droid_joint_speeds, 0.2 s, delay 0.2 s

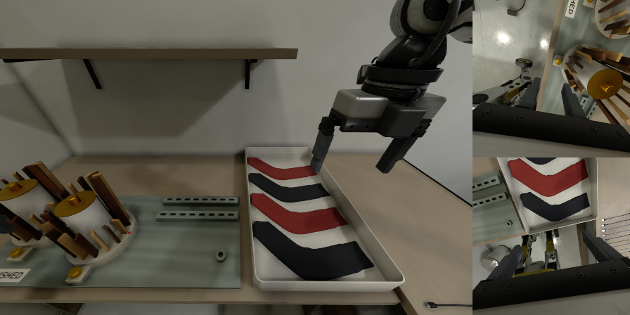R joints 129 51 -101 115 -60 98 -117, 353 -197 375, 0 0 -100, 0 -100 0, 110. L joints 117 106 -99 123 -87 109 -71, 261 447 263, 0 0 -100, 100 1 0, 40. Torso joints 437. Base. Camera 128 2 547, 82 2 -58, 2 -100 0

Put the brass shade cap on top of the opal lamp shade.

done
